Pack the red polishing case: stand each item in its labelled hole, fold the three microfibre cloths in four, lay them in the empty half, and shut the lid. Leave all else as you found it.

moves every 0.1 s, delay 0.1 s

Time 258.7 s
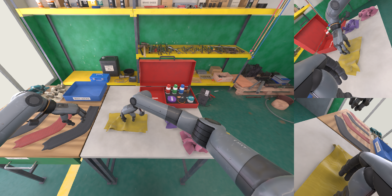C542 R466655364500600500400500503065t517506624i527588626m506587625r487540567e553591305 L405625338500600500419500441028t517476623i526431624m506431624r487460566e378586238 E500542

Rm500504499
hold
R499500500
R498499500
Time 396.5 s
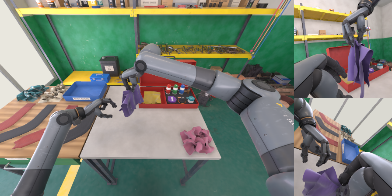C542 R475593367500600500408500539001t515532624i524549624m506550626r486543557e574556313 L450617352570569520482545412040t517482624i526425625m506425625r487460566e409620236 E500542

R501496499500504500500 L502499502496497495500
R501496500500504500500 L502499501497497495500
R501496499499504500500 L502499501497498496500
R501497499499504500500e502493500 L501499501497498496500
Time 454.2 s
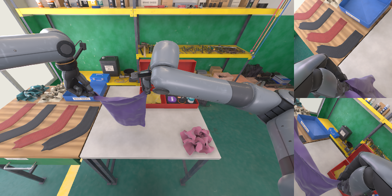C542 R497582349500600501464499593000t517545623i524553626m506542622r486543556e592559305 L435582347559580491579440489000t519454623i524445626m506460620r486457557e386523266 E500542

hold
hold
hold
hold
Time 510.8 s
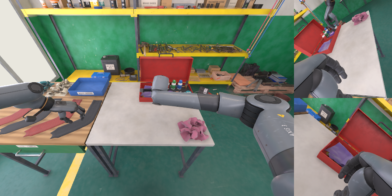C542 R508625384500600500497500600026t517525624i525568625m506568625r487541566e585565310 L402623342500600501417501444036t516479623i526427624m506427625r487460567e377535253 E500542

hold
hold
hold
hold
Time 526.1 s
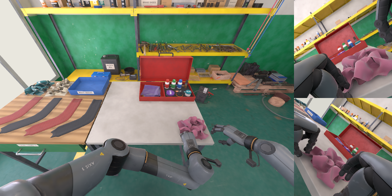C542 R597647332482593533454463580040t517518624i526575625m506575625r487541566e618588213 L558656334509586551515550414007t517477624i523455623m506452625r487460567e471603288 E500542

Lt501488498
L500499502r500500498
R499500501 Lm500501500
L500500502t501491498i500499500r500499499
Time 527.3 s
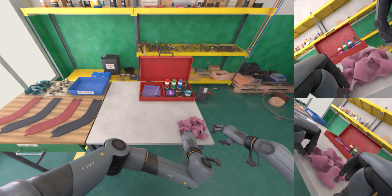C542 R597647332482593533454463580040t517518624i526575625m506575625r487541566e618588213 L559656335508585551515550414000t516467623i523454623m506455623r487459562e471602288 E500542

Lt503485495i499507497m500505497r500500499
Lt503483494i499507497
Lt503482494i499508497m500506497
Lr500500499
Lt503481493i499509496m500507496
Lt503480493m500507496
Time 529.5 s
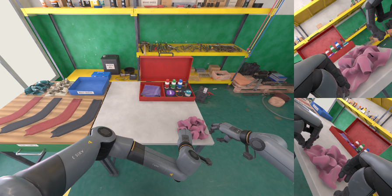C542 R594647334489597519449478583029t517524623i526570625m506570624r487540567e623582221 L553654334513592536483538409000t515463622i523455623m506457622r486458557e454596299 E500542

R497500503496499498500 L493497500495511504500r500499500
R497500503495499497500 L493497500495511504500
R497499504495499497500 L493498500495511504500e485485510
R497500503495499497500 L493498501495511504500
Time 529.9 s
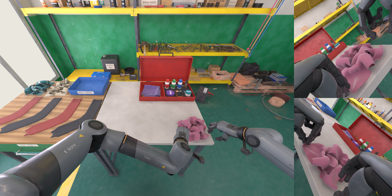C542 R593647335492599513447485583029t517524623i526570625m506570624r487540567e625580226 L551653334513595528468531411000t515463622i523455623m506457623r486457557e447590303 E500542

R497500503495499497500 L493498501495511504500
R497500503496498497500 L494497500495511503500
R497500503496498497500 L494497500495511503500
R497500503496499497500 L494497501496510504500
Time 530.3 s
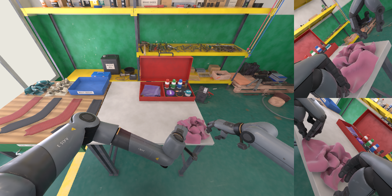C542 R592647336497600505444494583029t517524623i526570625m506570624r487540567e626579230 L548652334511598518449521416000t515463622i523455623m506457623r486457557e441585306 E500542

R498499503496500498500 L494498500496509503500
R499499502497500498500 L495499500497508502500
R498500501498499499500 L497499500498505502500e497489504
L498499500498502501500
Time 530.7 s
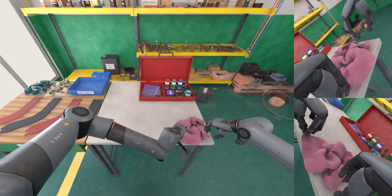C542 R591647337500600500443500582029t517524623i526570625m506570624r487540567e626579234 L546652334509599512439515422000t515463622i523455623m506456623r486457557e439580307 E500542

L500499500499501500500
hold
hold
hold
R500502500500501500500
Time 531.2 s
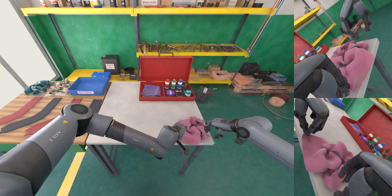C542 R591647337500600500443500582029t517524623i526570625m506570624r487540567e626579234 L545651334509599511439515422000t515463622i523455623m506456623r486457557e439579308 E500542

R499504501
R498507502500502500500
R497511502
R497514502500503500500
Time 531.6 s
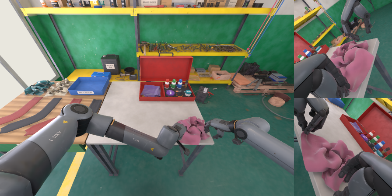C542 R590651338500600500445500583029t517524623i526570625m506570624r487540567e625581234 L545651334509599511439515422000t515463622i523455623m506456623r486457557e439579308 E500542

R497516502499503500500
R498515501
R499513500
R500509500
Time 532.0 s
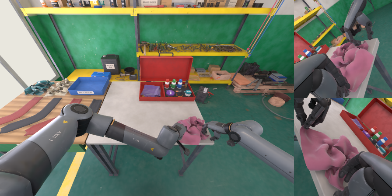C542 R590658338500600499447501585029t517524623i526570625m506570624r487540567e624586235 L545651334509599511439515422000t515463622i523455623m506456623r486457557e439579308 E500542

R500505500501501499500
hold
R500501500500500500500
R500500500
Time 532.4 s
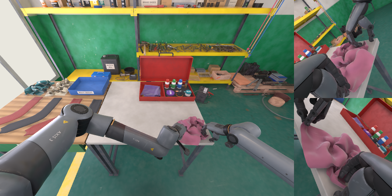C542 R590659339500600500448500585029t517524623i526570625m506570624r487540567e623587235 L545651334509599511439515422000t515463622i523455623m506456623r486457557e439579308 E500542

hold
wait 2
R500499500
R500498500
R500498500
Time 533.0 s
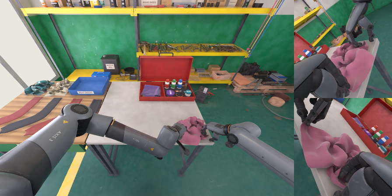C542 R590658338500600500448500585029t517524623i526570625m506570624r487540567e623586235 L545651334509599511439515422000t515463622i523455623m506456623r486457557e439579308 E500542

hold
R500499500
hold
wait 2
R500502500
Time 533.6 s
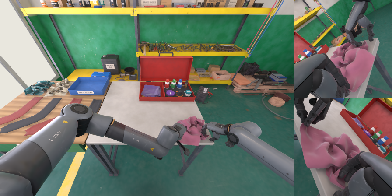C542 R590658338500600500448500585029t517524623i526570625m506570624r487540567e623586235 L545651334509599511439515422000t515463622i523455623m506456623r486457557e439579308 E500542

R500504500
R500504500
R500504500
hold
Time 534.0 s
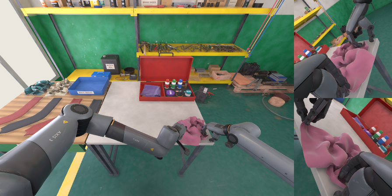C542 R590659339500600500448500585029t517524623i526569625m506569624r487540567e623587236 L545651334509599511439515422000t515463622i523455623m506456623r486457557e439579308 E500542

Ri500501500
R500503499
Rm500501501
Ri500502500
R501502498
R501502497m500502501
R502503495499501500500
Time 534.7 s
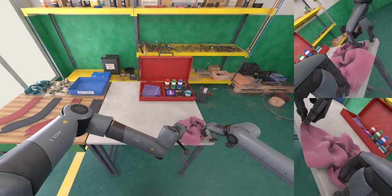C542 R590659338500600500448500585030t517524623i526570624m506570625r487540567e623587235 L546651334509599511439515422000t515463622i523455623m506456623r486457557e439579308 E500542

R504503492499502500500
R505503489499503500500
R506503489499503500500i500499500 L500500500
R506503489499503500500m500499500
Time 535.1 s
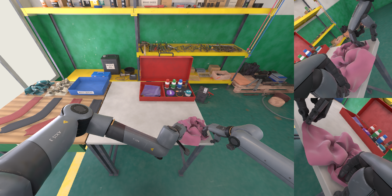C542 R591659336500600500450500587031t517524623i526571624m506572625r487540567e624585231 L546651334509599511439515422000t515463622i523455623m506456623r486457557e439579308 E500542

R506503489499503500500
R506503488499503500500m500498500
R506503489499503500500
R506503490
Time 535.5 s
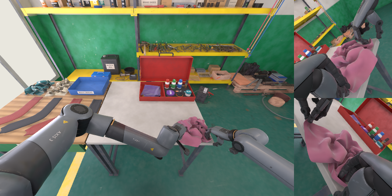C542 R594659331500600501454499589030t517523623i526571624m506571624r487540567e624584227 L545651334509599511439515422000t515463622i523455623m506456623r486457557e439579308 E500542

R505503491499502500500
R504503493
R502503495
Rm500499501
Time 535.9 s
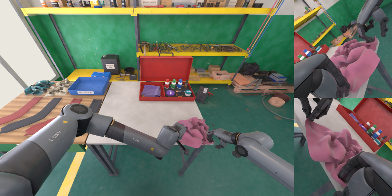C542 R596659328500600501456499590030t517523623i526571624m506570624r487540567e624583224 L545651334509599511439515422000t515463622i523455623m506456623r486457557e439579308 E500542

Ri500499501
R501503498
R501503498
R501503498499501500500t500498500i500502500m500502500
R501503498500501500500t500496500i500504499m500505500
R501502498502500501500m500505500
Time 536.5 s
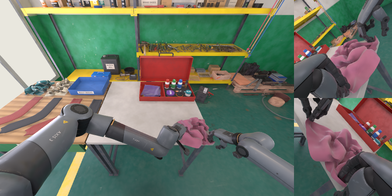C542 R596659328500600501457499590033t517522623i526572625m506571625r487540567e624583224 L545651334509599511439515422000t515463622i523455623m506456623r486457557e439579308 E500542

R501500498505500502500i500504499m500505500
R501498497507500503500i500502500
R501496497509500505500
R501495497511500505500i500499500m500499500
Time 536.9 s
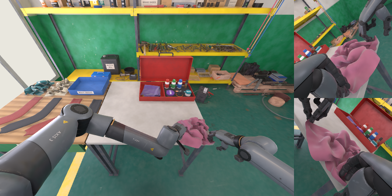C542 R596659327496599509457490590039t517520623i526575624m506576625r487540567e623582219 L545651334509599511439514422000t515463622i523455623m506456623r486457557e438579307 E500542

R501496496512500505500i500499500m500498500
R501497496512500506500
R502499495511500506500e501490493
R504500495511500505500e493506487
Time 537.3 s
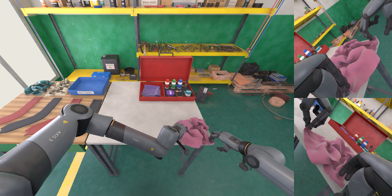C542 R596657326487595527459470586038t517520623i526574624m506574625r487540567e623579214 L545651334509599511439515422000t515463622i523455623m506456623r486457557e439579308 E500542

R503501495511500505500e481527478
R501501494512500505500e470540475
R502501494512500505500e464543478
R502501495511499505500
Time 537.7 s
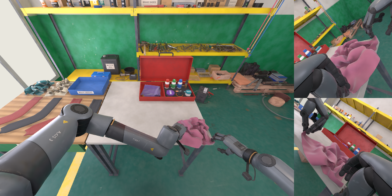C542 R597657325480588543463452580038t517519623i526574624m506574625r487540567e611593204 L545651334509599511439515422000t515463622i523455623m506456623r486457557e438579308 E500542

R501501496510499505500
R501501496509500504500
R501501497506500503500
R500501498504500502500
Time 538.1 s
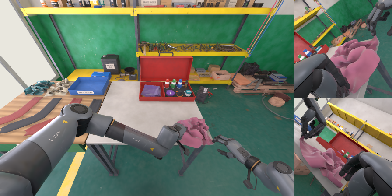C542 R598656323474579556467438571038t517519623i526574624m506574625r487540567e599604201 L545651334509599511439514422000t515463622i523455623m506456623r486457557e439579308 E500542

hold
hold
hold
R499500501
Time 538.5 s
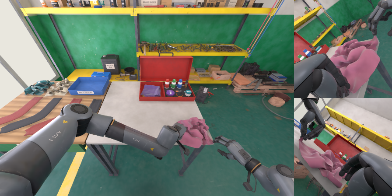C542 R598656323473577558467436570038t517519623i526574624m506574625r487540567e598606201 L545651334509599511439515422000t515463622i523455623m506456623r486457557e439579308 E500542

R498501502
R497502503501500500500
R496503504502501501500
R494503505502501501500
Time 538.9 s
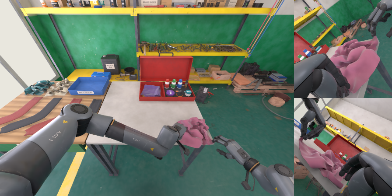C542 R596657325472576559468435569038t517519623i526574624m506574625r487540567e597607202 L545651334509599511439515422000t515463622i523455623m506456623r486457557e439579308 E500542

R493504506503501501500
R495506506
R496507504501501501500
R497508502501501500500
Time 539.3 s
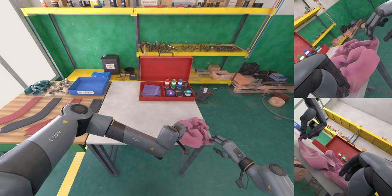C542 R594660327472574562470432567038t517519623i526574624m506574625r487540567e594610203 L545651334509599511439515422000t515463622i523455623m506456623r486457557e439579308 E500542

R498509501
R499509501
R500508501
R500506500
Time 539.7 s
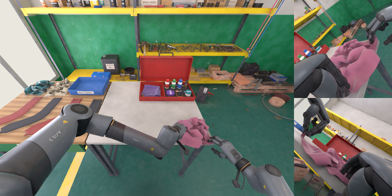C542 R594663328473573562470432567038t517519623i526574624m506574625r487540567e592613205 L545651334509599511439515422000t515463622i523455623m506456623r486457557e439579308 E500542

R500503500
hold
hold
R500502499500501500500
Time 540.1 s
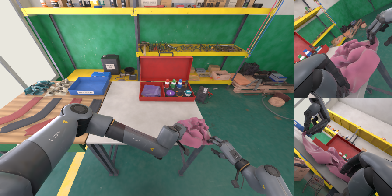C542 R594664328473573562470432567039t517519623i526575624m506575625r487540567e592613205 L545651334509599511439515422000t515463622i523455623m506456623r486457557e439579308 E500542

R500502498500503501500
R500502497500505501500i500499500m500498500
R500502495501506500500e493499492
R499502494501506500500i500498500
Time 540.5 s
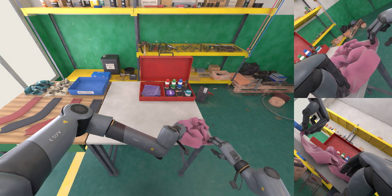C542 R594664327476572565475431568039t517519623i526575625m506576625r487540567e589613203 L545651334509599511439515422000t515463622i523455623m506456623r486457557e439579308 E500542

R499502495501506500500m500496499
R500502496501505500500
R500502496500503500500i500498500m500496499
Ri500497500m500496499
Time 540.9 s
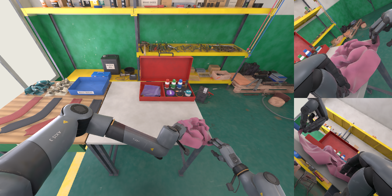C542 R594664325481571568480430568039t517519623i526574625m506575625r487540567e585614200 L546651334509599511439515422000t515463622i523455623m506456623r486457557e439579308 E500542

R500502499500501500500
Rm500496499
Rm500495499
hold
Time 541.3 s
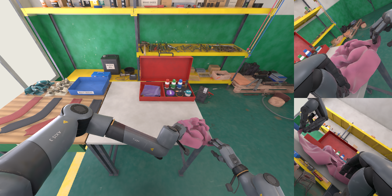C542 R593664325481571568480429568038t517519623i526574625m506574624r487540567e584614200 L545651334509599511439515422000t515463622i523455623m506456623r486457557e439579308 E500542

Rm500496500
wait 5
Rm500496499
Ri500499500
Rt498486500
Rt497483502
